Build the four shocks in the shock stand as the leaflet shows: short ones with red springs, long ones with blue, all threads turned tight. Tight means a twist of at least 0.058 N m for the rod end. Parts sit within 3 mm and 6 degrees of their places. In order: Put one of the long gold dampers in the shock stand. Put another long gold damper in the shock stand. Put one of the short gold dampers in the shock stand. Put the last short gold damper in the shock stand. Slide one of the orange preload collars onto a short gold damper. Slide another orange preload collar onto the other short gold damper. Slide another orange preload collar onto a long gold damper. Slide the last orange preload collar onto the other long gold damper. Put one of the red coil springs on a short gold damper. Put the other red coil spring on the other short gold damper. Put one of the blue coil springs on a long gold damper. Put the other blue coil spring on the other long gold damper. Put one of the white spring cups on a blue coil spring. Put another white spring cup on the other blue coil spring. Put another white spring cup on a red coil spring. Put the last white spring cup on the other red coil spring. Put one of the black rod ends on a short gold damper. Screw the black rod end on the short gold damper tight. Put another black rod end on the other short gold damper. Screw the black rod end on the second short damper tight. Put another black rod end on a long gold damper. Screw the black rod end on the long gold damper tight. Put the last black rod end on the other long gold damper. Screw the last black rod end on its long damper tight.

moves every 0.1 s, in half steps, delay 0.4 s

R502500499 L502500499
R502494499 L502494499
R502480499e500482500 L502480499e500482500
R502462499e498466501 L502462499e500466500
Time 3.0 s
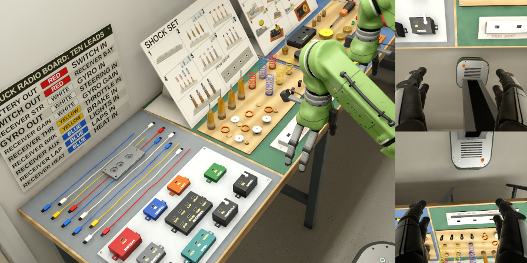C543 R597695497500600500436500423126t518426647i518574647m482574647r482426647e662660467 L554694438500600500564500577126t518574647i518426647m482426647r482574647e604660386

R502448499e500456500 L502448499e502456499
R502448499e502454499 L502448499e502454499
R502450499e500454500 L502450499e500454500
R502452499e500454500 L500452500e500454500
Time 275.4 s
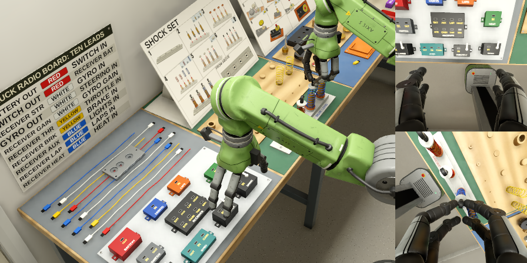C543 R571695506500600499440501580015t519484646i518515646m482513646r482488646e633658467 L509689405500600500561500579126t518574647i518426647m482426647r482574647e577651378

R485498498502378499500
R485498495501378502500m500501500
R486498492501376502500
R487498489500376500500
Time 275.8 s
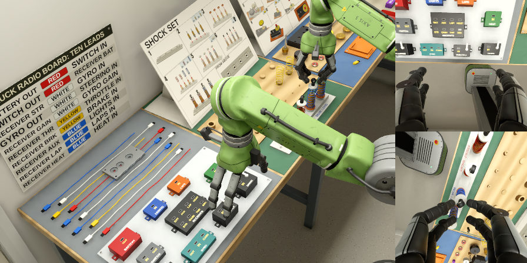C543 R568695508500600499400500506020t519482646i518518646m482518646r482482647e630654468 L508689405500600500561500579126t518574647i518426647m482426647r482574647e577651378

R491498485500376500500
R494498483500378500500
R497498480501378502500
R500498481501378502500
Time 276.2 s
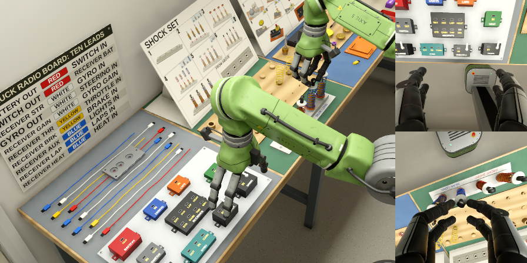C543 R565695506500600500432500427020t519482646i518518646m482519646r482481646e629650467 L508689405500600500561500579126t518574647i518426647m482426647r482574647e577651378

R505498481500378500500
R510500482500378500500
R514500484500376500500
R515500486500376500500
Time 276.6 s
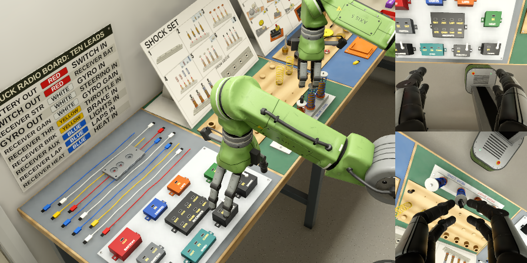C543 R563695503500600500512500401020t519482646i518518646m482519646r482481646e630647465 L508689405500600500561500579126t518574647i518426647m482426647r482574647e577651378

R517498490500378500500
R519498493500378500500
R522498498500378500500
R522498501500378500500
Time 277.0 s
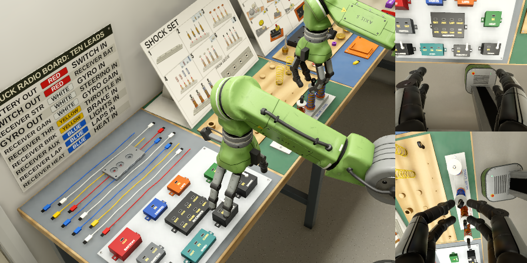C543 R566695500500600500584500446020t519482646i518518646m482519646r482481646e633644463 L508689405500600500561500579126t518574647i518426647m482426647r482574647e577651378

R520500506500376500500
R518500510500376500500
R514500512500378500500e505496504
R511498514500380500500e502500503
